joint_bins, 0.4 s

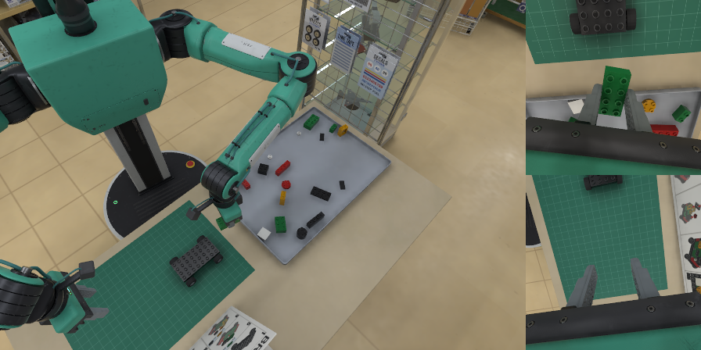R joints 109 47 -109 87 -64 79 117, 645 -263 210, -4 26 -96, 99 16 0, 46. L joints 92 30 -98 100 90 -83 -26, 578 99 92, 0 1 -100, -100 9 0, 31. Torso joints 565. Base. Camera 977 -63 963, -45 32 -84, 56 83 1

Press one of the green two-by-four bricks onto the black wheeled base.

128 128 128 128 128 128 128 106 124 76 130 82 131 128 172 1 127 128 128 128
